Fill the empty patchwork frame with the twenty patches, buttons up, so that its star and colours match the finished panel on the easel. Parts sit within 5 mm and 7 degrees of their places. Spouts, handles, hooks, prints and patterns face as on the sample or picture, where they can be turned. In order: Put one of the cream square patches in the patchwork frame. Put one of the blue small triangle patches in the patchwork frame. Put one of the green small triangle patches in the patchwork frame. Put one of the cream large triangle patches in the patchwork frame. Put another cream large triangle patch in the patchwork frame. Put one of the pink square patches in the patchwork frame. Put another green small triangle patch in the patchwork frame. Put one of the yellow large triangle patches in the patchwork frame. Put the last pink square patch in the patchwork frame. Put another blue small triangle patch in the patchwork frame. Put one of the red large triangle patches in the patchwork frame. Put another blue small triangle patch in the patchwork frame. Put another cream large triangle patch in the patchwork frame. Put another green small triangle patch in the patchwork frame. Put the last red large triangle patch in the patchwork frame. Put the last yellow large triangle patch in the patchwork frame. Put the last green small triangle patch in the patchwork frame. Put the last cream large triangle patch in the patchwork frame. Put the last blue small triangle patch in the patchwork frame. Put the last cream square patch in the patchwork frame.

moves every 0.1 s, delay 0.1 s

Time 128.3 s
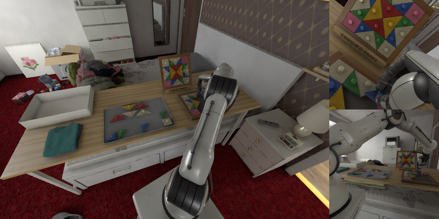C546 R578661460499600505467495594006t521552677i534579678m509580678r486559586l470557578e550568339

R500501499499499500500
R501504499499498500500
R501508499499497500500
R500510498
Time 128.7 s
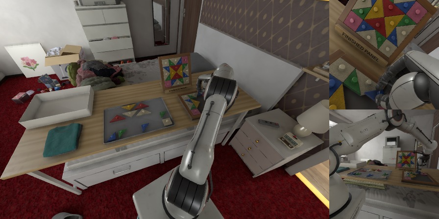C546 R578664460499600503465497593006t521552677i534579678m509580678r486559586l470557578e551571340

R500510499500499500500t501504499
R500508499
R500505500
R500504500500500500500
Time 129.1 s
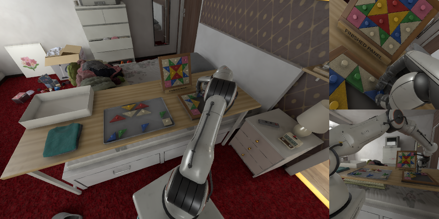C546 R578668460499600503464497593006t522552677i534579678m509580678r486559586l470557578e551573341

R499503501
R499502501t501503499i500499499m500499499
R499502501t500501500i500499500m500499500
R499501500t500499500i500501500m500501500
